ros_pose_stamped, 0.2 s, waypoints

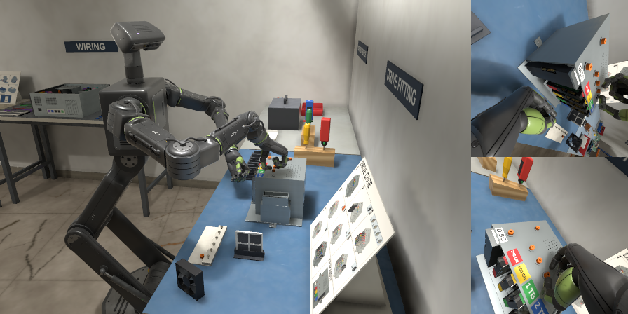R 532 -145 160, 0 0 -100, 94 35 0, 7, tips 18 31 106, 18 63 107, 6 43 72, -10 40 63, -21 40 57. L 408 -63 111, -1 -100 4, -53 4 85, 0, tips 15 -44 124, 22 -54 126, 4 -51 125, -13 -51 121, -28 -53 109. Base. Camera 457 -1319 676, -5 93 -37, 100 4 -3
right_pose: {position: {x: 0.5324, y: -0.1451, z: 0.1596}, orientation: {x: 0.568, y: 0.823, z: 0.002, w: 0.000}}
right_gripper: {position: 0.0075}
right_thumb: {thumb_x: 0.0176, thumb_y: 0.0306, thumb_z: 0.1062}
right_index: {index_x: 0.0182, index_y: 0.0630, index_z: 0.1073}
right_middle: {middle_x: 0.0065, middle_y: 0.0432, middle_z: 0.0723}
right_ring: {ring_x: -0.0098, ring_y: 0.0396, ring_z: 0.0626}
right_little: {little_x: -0.0213, little_y: 0.0395, little_z: 0.0572}
left_pose: {position: {x: 0.4077, y: -0.0627, z: 0.1109}, orientation: {x: 0.663, y: -0.197, z: 0.195, w: 0.695}}
left_gripper: {position: 0.0000}
left_thumb: {thumb_x: 0.0150, thumb_y: -0.0441, thumb_z: 0.1241}
left_index: {index_x: 0.0217, index_y: -0.0541, index_z: 0.1261}
left_middle: {middle_x: 0.0044, middle_y: -0.0505, middle_z: 0.1253}
left_ring: {ring_x: -0.0128, ring_y: -0.0508, ring_z: 0.1215}
left_little: {little_x: -0.0277, little_y: -0.0529, little_z: 0.1093}
base: {forward: 0.0000, left: 0.0000, turn_left: 0.000}

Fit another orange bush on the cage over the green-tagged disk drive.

right_pose: {position: {x: 0.5326, y: -0.1450, z: 0.1654}, orientation: {x: 0.568, y: 0.823, z: 0.001, w: 0.000}}
right_thumb: {thumb_x: 0.0173, thumb_y: 0.0310, thumb_z: 0.1062}
right_index: {index_x: 0.0182, index_y: 0.0630, index_z: 0.1072}
right_middle: {middle_x: 0.0065, middle_y: 0.0433, middle_z: 0.0739}
right_ring: {ring_x: -0.0098, ring_y: 0.0396, ring_z: 0.0646}
right_little: {little_x: -0.0213, little_y: 0.0395, little_z: 0.0592}
left_pose: {position: {x: 0.4076, y: -0.0628, z: 0.1109}, orientation: {x: 0.663, y: -0.197, z: 0.195, w: 0.695}}
left_thumb: {thumb_x: 0.0148, thumb_y: -0.0477, thumb_z: 0.1227}
left_index: {index_x: 0.0212, index_y: -0.0522, index_z: 0.1246}
left_middle: {middle_x: 0.0045, middle_y: -0.0496, middle_z: 0.1249}
left_ring: {ring_x: -0.0128, ring_y: -0.0507, ring_z: 0.1215}
left_little: {little_x: -0.0277, little_y: -0.0531, little_z: 0.1093}
base: {forward: 0.0000, left: -0.0001, turn_left: 0.000}
